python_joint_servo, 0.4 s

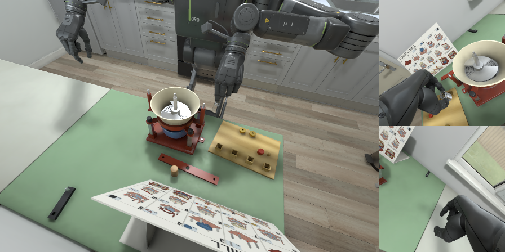R joints 97 89 -86 125 71 -67 41, 413 -374 231, 0 0 -100, 100 -1 0, 16, tips 15 25 124, 15 69 125, 7 44 74, -10 40 66, -21 39 60. L joints 90 51 -85 133 54 -87 81, 417 153 200, 0 0 -100, -100 0 0, 8, tips 15 -30 124, 16 -61 126, 6 -45 63, -10 -42 56, -22 -42 51. Torso joints 272. Base. Camera 866 191 562, -62 -19 -76, -32 95 3
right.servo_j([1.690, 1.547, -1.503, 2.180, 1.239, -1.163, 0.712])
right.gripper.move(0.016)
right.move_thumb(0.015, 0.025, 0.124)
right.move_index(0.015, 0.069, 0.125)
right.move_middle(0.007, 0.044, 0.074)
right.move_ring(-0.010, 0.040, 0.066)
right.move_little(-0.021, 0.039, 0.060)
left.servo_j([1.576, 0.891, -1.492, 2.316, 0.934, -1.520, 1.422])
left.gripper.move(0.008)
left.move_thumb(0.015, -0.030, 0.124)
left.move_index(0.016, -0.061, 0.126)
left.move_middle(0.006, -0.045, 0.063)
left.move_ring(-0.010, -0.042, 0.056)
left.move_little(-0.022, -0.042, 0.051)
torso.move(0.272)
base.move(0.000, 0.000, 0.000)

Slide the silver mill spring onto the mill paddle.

right.servo_j([1.691, 1.548, -1.502, 2.180, 1.241, -1.164, 0.711])
right.move_index(0.016, 0.068, 0.125)
right.move_middle(0.006, 0.044, 0.074)
left.servo_j([1.715, 0.646, -1.410, 2.145, 1.101, -1.648, 1.443])
left.gripper.move(0.000)
left.move_thumb(0.016, -0.041, 0.122)
left.move_index(0.017, -0.050, 0.122)
left.move_middle(0.006, -0.045, 0.064)
left.move_little(-0.021, -0.041, 0.052)
